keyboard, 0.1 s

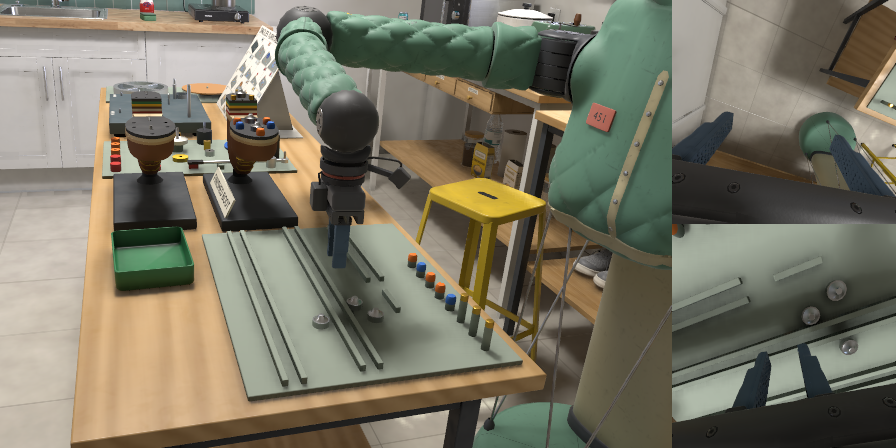R 31 429 904, 0 100 0, 18 0 -98, 32. L 415 150 460, 0 100 0, -45 0 89, 110. Base. Camera 1306, 3 39 92, 100 -7 0

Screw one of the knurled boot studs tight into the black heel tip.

R> d9 f7 s9
